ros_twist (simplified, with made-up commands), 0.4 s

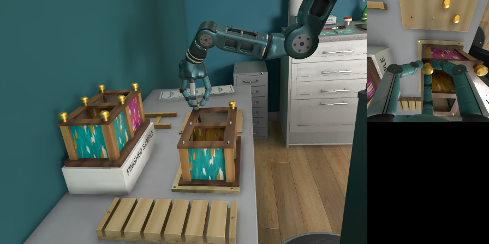R 346 365 158, -1 0 -100, -87 -50 1, 24, tips 0 -21 153, 17 10 153, -18 10 152. Base. Camera -560 735 525, 86 -30 -40, -37 -92 -11

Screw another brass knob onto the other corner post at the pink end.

twist: {linear: {x: 0.000, y: -0.001, z: 0.000}, angular: {x: -0.01, y: 0.00, z: -1.42}}
gripper: {position: 0.005}
thumb: {thumb_x: 0.000, thumb_y: 0.018, thumb_z: -0.011}
index: {index_x: -0.023, index_y: -0.013, index_z: -0.015}
middle: {middle_x: 0.024, middle_y: -0.014, middle_z: -0.016}
cmd_vel: {linear: {x: 0.000, y: 0.000}, angular: {z: 0.000}}
